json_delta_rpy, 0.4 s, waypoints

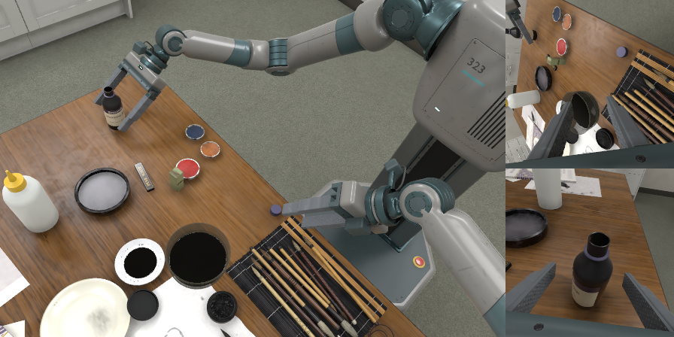R 610 -689 51, 81 0 -59, 0 -100 0, 110. L 506 -111 186, 31 -60 -74, -50 57 -66, 55. Camera 881 29 877, -45 -34 -82, -73 68 12

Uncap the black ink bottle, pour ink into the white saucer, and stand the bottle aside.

{"right": {"position": {"x": -55.1, "y": 0.1, "z": 61.8}, "rotation": {"roll": 0.0, "pitch": 0.1, "yaw": 0.0}}, "left": {"position": {"x": 0.0, "y": -0.2, "z": 0.1}}}
